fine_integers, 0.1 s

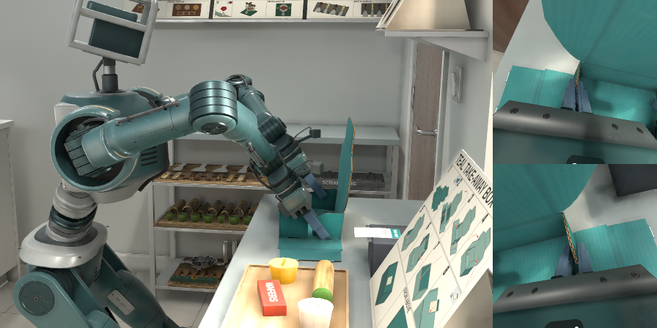R 537 -111 18, 61 -4 -79, -5 -100 1, 12. L 544 114 53, 63 -3 -78, -4 -100 1, 2. Base. Camera 447 -1511 476, -6 98 -21, 100 6 0
53652,-11068,1844,29459,-608,10091,1184,54382,11421,5271,29412,-509,10365,230,0,0,0

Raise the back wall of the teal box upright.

53514,-11041,943,29489,-484,10102,0,54425,11438,4688,29472,-493,10241,26,-1,-2,-1
